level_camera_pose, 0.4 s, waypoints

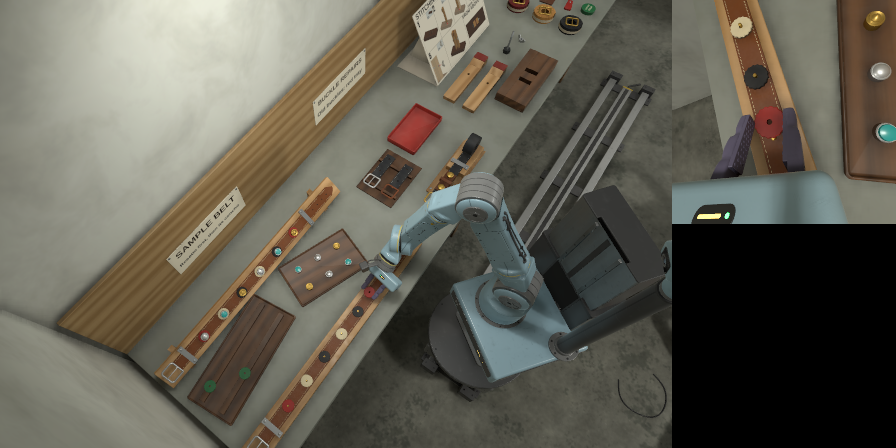R 33 1368 461, -56 64 -52, -68 -1 73, 34. Base. Camera 1419, -4 89 44, 100 5 0
R508842365444564448432499573034 B500500500

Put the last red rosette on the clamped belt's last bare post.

R512843368444564448432499573030
